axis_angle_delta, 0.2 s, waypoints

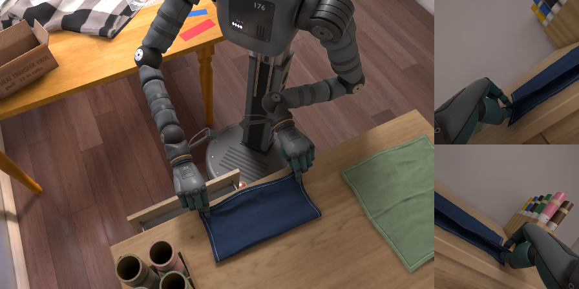R 543 104 905, 42 52 -74, 47 57 67, 0, tips 14 39 125, 17 54 126, 6 44 66, -10 42 57, -22 41 52. L 333 276 906, 42 52 -75, -47 -57 -67, 0, tips 11 -39 124, 17 -54 126, 6 -44 66, -10 -42 58, -22 -40 52. Camera 776 295 1779, -42 -26 -87, -49 87 -2

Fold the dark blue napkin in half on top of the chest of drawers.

right position: -0.1 -0.1 0.3; rotation: 0.36 -0.82 0.45 0.1; gripper: 4.2; thumb: 0.1 -3.4 -0.1; index: -0.2 3.1 -0.1; middle: 0.0 0.0 0.6; ring: 0.0 0.0 0.5; little: 0.1 -0.1 0.6
left position: -0.2 -0.2 0.4; gripper: 5.1; thumb: 0.5 4.1 -0.1; index: -0.2 -3.8 0.0; middle: 0.0 0.1 0.8; ring: 0.0 0.2 0.7; little: 0.1 0.1 0.7
